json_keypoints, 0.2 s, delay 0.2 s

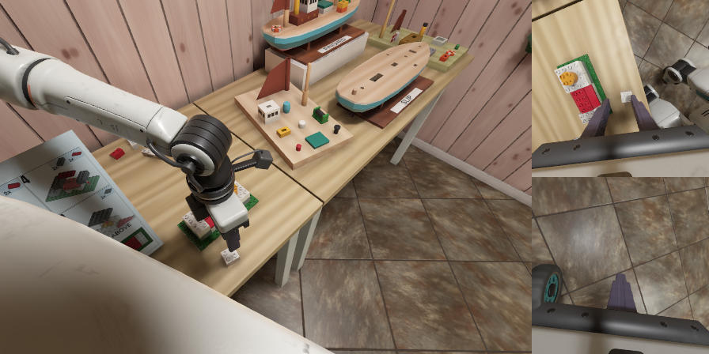R 73 -423 333, 19 -27 -94, -5 -96 26, 0. L 308 201 823, 0 0 -100, -52 -86 0, 48. Base. Head 25 52. Camera 138 32 1305, 56 26 -79, 42 -91 0
{"right": {"points": [49.8, -391.4, 446.4, 73.2, -413.7, 330.4, 72.2, -433.0, 335.6]}, "left": {"points": [308.4, 200.4, 942.7, 290.8, 171.8, 822.5, 326.0, 230.1, 822.8]}, "base": [0.0, 0.0, 0.000], "head": [0.437, 0.907]}

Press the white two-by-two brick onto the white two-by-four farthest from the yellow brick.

{"right": {"points": [49.8, -391.4, 446.5, 73.3, -413.7, 330.5, 72.3, -433.0, 335.7]}, "left": {"points": [291.9, 191.3, 920.2, 272.6, 163.0, 800.2, 309.8, 220.0, 800.1]}}
